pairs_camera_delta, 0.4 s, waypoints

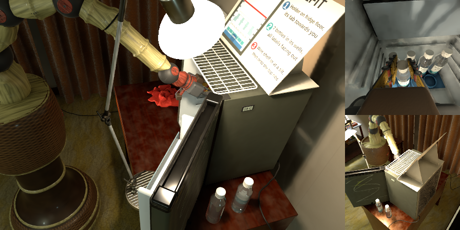R 201 -82 1203, 78 29 56, 25 68 -69, 31. Base. Camera 1780, 5 -72 -69

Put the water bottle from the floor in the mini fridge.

position x=-2 y=+12 z=+11 rotation rx=+0.0 ry=+0.0 rz=+0.0 grip=-11 | base forward=+0 left=+0 turn_left=+0.0
